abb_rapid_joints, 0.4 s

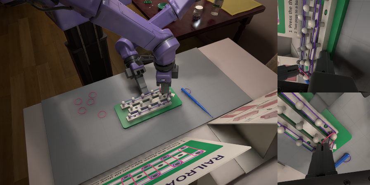R joints 112 -1 45 87 -49 -50 42, 491 34 76, 10 9 -99, -65 76 1, 2. L joints 83 12 49 117 -145 -97 64, 423 -13 32, 81 -20 -55, -54 14 -83, 0. Torso joints 821. Base. Camera 760 -313 612, -48 38 -79, 64 77 -1
T_ROB_R: MoveAbsJ [112.2,-1.0,44.6,87.5,-49.1,-49.8,42.4], vmax, fine, tool0;
T_ROB_R: g_MoveTo 1.6;
T_ROB_L: MoveAbsJ [83.3,11.6,48.7,116.6,-144.6,-97.3,63.8], vmax, fine, tool0;
T_ROB_L: g_MoveTo 0.0;
Set_torso [821.1];
Set_base [0.0,0.0,0.0];

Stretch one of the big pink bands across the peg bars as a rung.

T_ROB_R: MoveAbsJ [105.4,0.0,46.8,73.6,-45.2,-56.7,33.4], vmax, fine, tool0;
T_ROB_R: g_MoveTo 3.2;
T_ROB_L: MoveAbsJ [83.3,11.2,48.4,115.7,-144.3,-95.2,63.1], vmax, fine, tool0;
